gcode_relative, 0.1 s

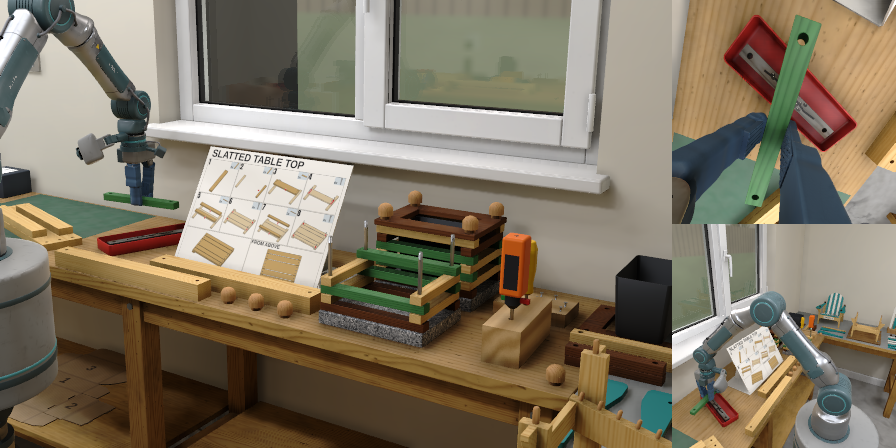R 591 -111 112, 2 0 -100, -97 25 -2, 22. Base. Camera -1425 -1073 647, 94 20 -27, 21 -98 0

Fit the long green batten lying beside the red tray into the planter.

G91 G1 X-14.9 Y4.4 Z10.5 A-0.1 B0.5 C-0.7 S12.3
